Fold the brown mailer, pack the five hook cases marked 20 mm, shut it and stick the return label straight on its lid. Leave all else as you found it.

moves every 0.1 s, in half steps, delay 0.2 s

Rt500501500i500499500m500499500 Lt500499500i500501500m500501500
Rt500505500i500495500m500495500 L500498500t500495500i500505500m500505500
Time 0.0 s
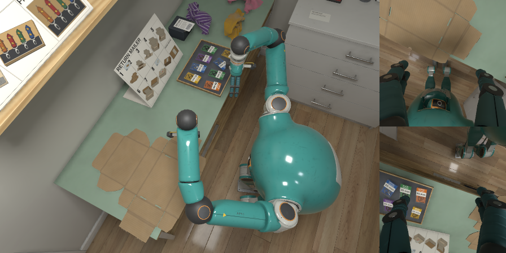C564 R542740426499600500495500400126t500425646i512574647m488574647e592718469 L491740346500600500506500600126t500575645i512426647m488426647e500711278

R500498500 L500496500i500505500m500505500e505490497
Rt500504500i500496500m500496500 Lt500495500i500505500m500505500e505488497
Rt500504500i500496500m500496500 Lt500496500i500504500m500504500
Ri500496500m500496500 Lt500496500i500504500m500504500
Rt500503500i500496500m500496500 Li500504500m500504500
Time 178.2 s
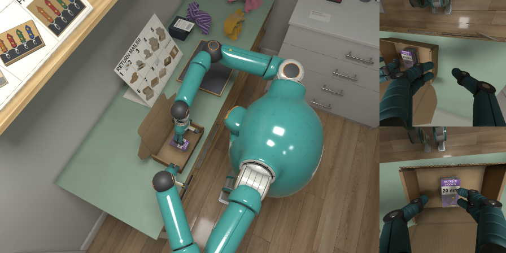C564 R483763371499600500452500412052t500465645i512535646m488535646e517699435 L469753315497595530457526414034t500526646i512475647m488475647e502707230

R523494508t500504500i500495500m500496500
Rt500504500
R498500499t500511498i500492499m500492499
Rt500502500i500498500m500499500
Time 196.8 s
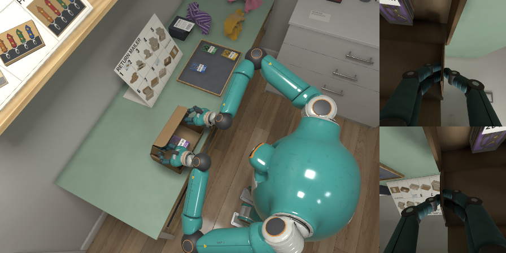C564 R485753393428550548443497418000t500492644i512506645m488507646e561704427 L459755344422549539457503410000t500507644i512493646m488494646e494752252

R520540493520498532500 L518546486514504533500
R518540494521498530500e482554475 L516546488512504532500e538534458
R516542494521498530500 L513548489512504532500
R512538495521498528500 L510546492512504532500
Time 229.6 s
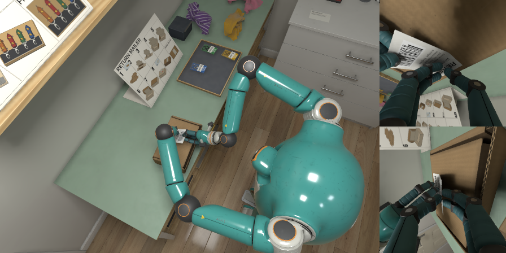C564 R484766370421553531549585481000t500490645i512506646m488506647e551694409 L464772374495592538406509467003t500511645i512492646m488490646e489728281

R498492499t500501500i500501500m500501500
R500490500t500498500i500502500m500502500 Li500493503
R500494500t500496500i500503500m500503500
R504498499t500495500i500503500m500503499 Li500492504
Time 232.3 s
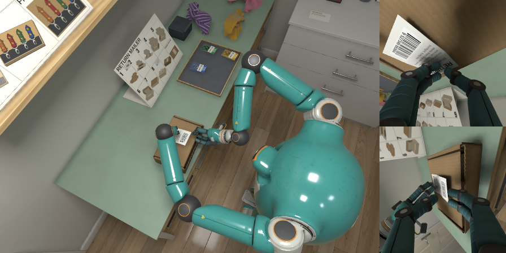C564 R498760369425559529547580462018t500482645i512517646m488517646e557690415 L465771374495592538407510465003t500511645i512491647m488490646e489728281

R527480532466520495500t500497500i500502500m500502500 L535486493500478500500i500498499
R523484537467520491500 L537502485500474500500
R518484540470518490500 L533506486500476500500i500498500
R517486546470518488500 L520518493500486500500
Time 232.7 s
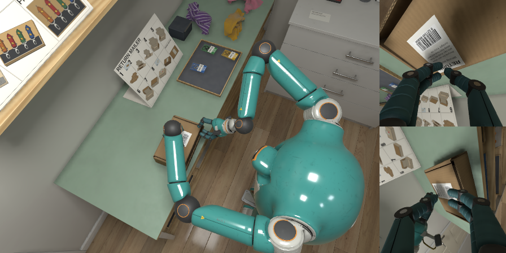C564 R504755376431568524542565437021t500480645i512518646m488518646e570687425 L472766373488592537414508450003t500511645i512491646m488490646e489727279

R517486552471520484500t500496500i500504500m500504500 L507530498
R516486556472520482500 L502534501
R515488560469520484500 L500532500
R512488565469520484500 L500520500
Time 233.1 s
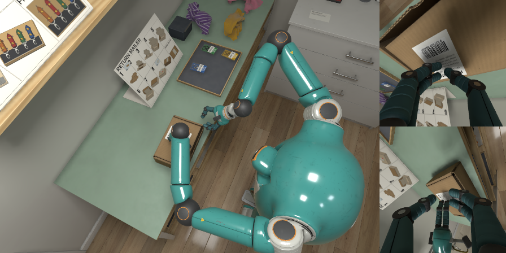C564 R508753385440578518538548421026t500478645i512521646m488521646e581685432 L475770372485592536417508445004t500511645i512490646m488490646e489730278

R512490571471518484500e566490517 L498508499498498499500i500499501
R509490577471518484500 L499486498498490499500i500498502
R505490574473518485500 L503462497498482499500
R503492544484512492500 L516462494500478500500
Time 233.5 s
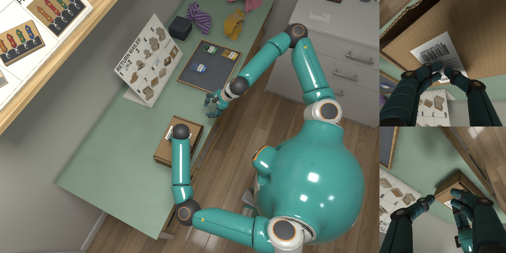C564 R512750402453588505528521406030t500476645i512523646m488523646e600683438 L475772372485592535419509442004t500511645i512491646m488490646e489731278

R504498516495504497500 L534488488500476500500
R502502501 L541504484500474500500
L538506487500476500500e502504499
R498502499500500500500 L523516492501486498500
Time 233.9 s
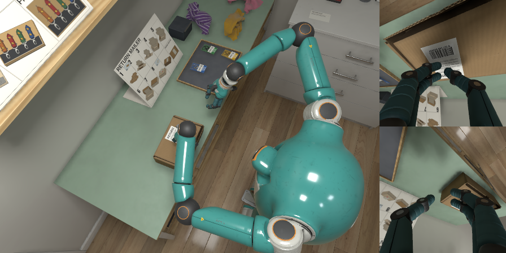C564 R513749407456590501524512404030t500476645i512523646m488523646e604683439 L480767370479592532429508430004t500511645i512489647m488490646e489729278

L507526498
L501536498498498499500
L500530500
L500520500
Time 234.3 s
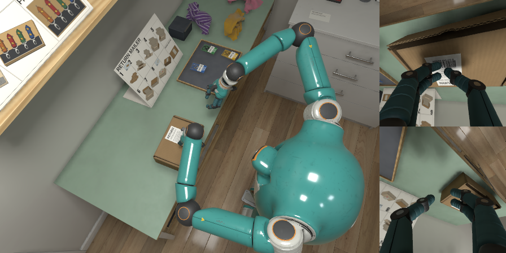C564 R513749407456590501524512404030t500476645i512523646m488523646e604683438 L484771369477592531436509424004t500511645i512489647m488490646e489731278

hold
L499514498i500499501
hold
Li500498502
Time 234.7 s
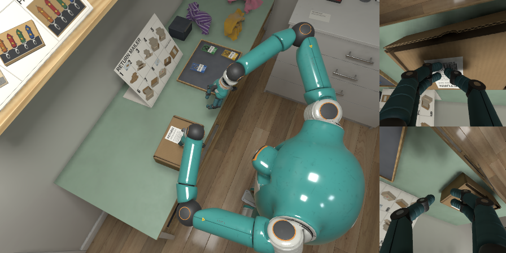C564 R513749407456590501524513404030t500476645i512523646m488523646e604683438 L484772369476592531436509424003t500511645i512491645m488490646e490733278

Li500497502
hold
hold
R500498500 Li500496503
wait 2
R500500500 Li500496503
Li500495503
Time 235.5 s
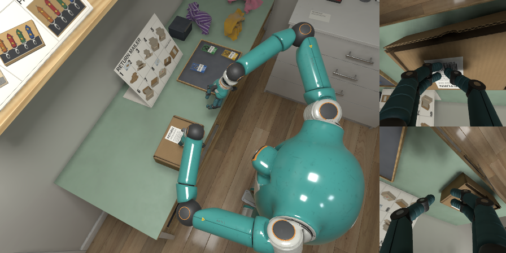C564 R513749407456590501524513404030t500476645i512523646m488523646e604683438 L484772369476592531436509424003t500511645i512491646m488490646e490733278

hold
L499500498
L499476498i500494504
L500468500500496500500t500509500i500485502m500491500
L499482502500488500500t500516500i500484499m500484500
L501504502500482500500i500489498
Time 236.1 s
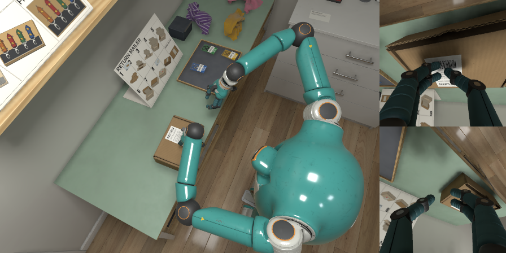C564 R513749407456590501524513404030t500476645i512523646m488523646e604683439 L484768369476592530437509423009t500513646i512484649m488489646e489731278

L501512504500480500500i500495498
L501510504500484500500m500496500
L499506502
L500512500500498500500
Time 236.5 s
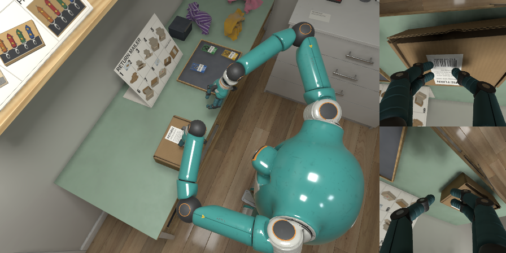C564 R513749407456590501524513404030t500476645i512523646m488523646e604683438 L484769370472592527448509415035t500527645i512474647m488475646e491731281

L501530498
L500534500
L500520500
L500508500
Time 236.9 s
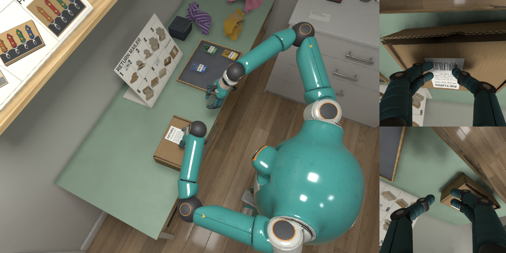C564 R513748407456590501524513404030t500476645i512523646m488523646e604683438 L484772369471592527449509415035t500526645i512474647m488474646e491733281

L500488500
L481480508t500502501
L448486524
L444508523
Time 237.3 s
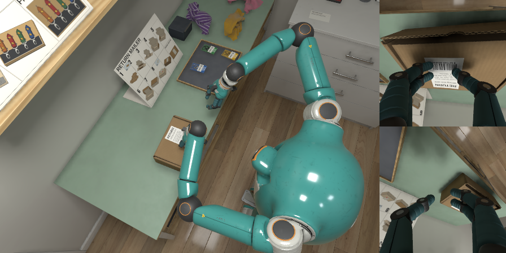C564 R513749407456590501524512404030t500476645i512523646m488523646e604683439 L482770370472592526449508415036t500527645i512474646m488474646e491731282

L470528513t500499500
L493528504
L502522501
L502510501t500501501
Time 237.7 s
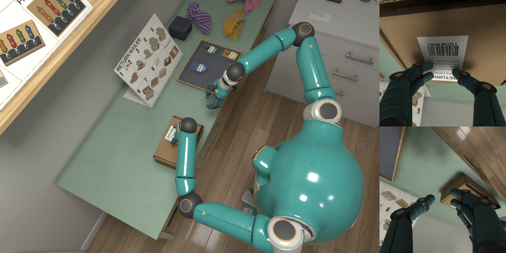C564 R513749407456590501524513404030t500476645i512523646m488523646e604683438 L474772373472592526449508415036t500527645i512474646m488474646e491731284

L502488501
L483480508
L447486521
L444510523
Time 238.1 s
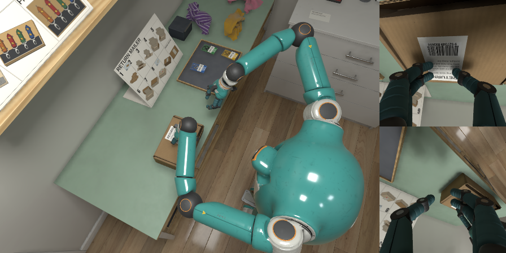C564 R513749407457590501524512404030t500476645i512523646m488523646e604683439 L474771374472593526448508415036t500527646i512474646m488474646e491730284

L470528513
L491530504
hold
hold
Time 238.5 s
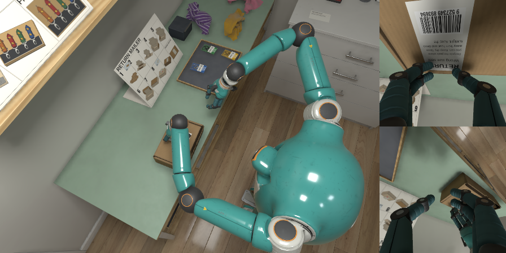C564 R513748407456590501524513404030t500476645i512523646m488523646e604683438 L465772377472592526449508415035t500526645i512474646m488474646e493728288

hold
hold
Lt500502501
hold
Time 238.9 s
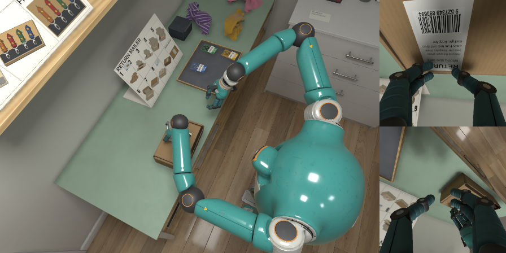C564 R513749407456590501524513404030t500476645i512523646m488523646e604683438 L465772377471592526448508415035t500526645i512474646m488474646e493728289

L502500501t500503501
L502464501t500503502
L503434490
L507428473502502501500t500499500
L511444451
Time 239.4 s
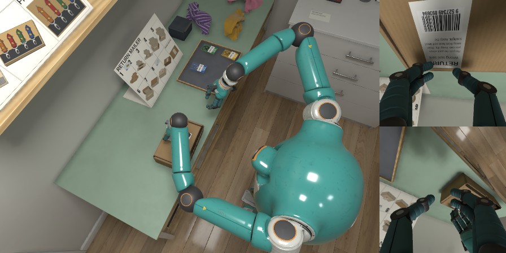C564 R513749407456590501524512404030t500476645i512523646m488523646e604683439 L465767377472592526448508415037t500529646i512474646m488474646e492727289

L513454433
L516462417501502498500e477490424
L519470404
L519476395498502499500
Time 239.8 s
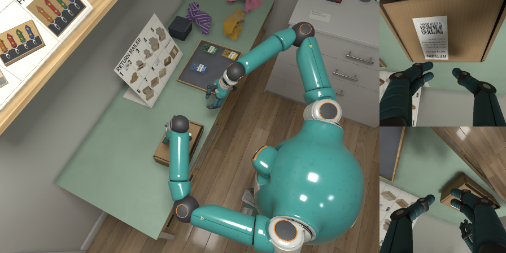C564 R513749407456590501524513404030t500476645i512523646m488523646e604683438 L468754365472592527448509415036t500527646i512474646m488474646e488722280

L522484394
L522490392499502498500
L520496392499502498500
L516498417
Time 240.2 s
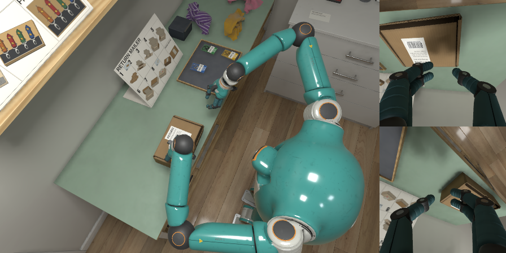C564 R513749407456590501524513404030t500476645i512523646m488523646e604683438 L472749343472592528446509416036t500527646i512474646m488474646e484722259

L508500461
L502502492
hold
hold
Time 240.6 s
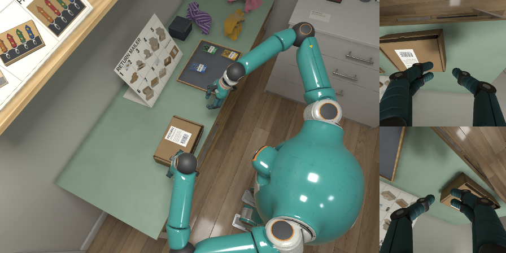C564 R513749407456590501524513404030t500476645i512523646m488523646e604683438 L475748329473592528446509416036t500527646i512474646m488474646e486722243

hold
hold
hold
hold
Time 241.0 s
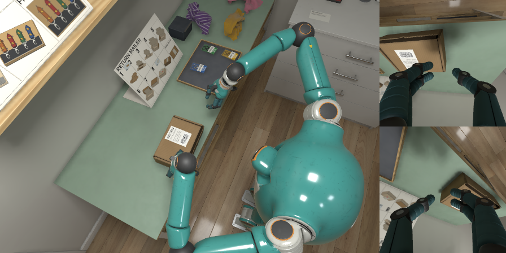C564 R513749407456590501524513404030t500476645i512523646m488523646e604683438 L475749329473592527446509416036t500527646i512474646m488474646e485722243

hold
hold
hold
hold
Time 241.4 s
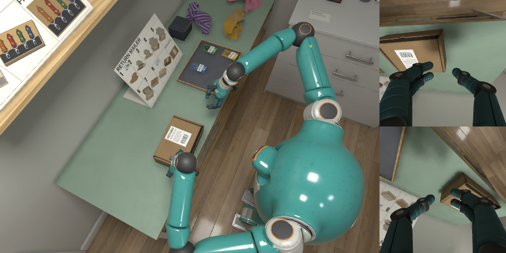C564 R513749407456590501524513404030t500476645i512523646m488523646e604683438 L475749329473592527446509416036t500527646i512474646m488474646e485722243

hold
hold
hold
hold
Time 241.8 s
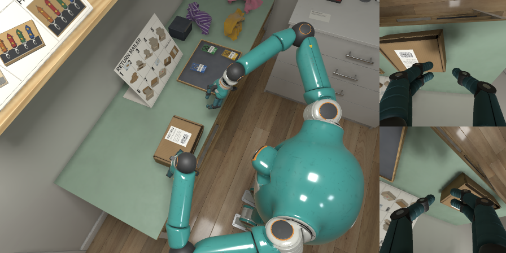C564 R513749407456590501524513404030t500476645i512523646m488523646e604683438 L475749329473592527446509416036t500527646i512474646m488474646e485722243

done
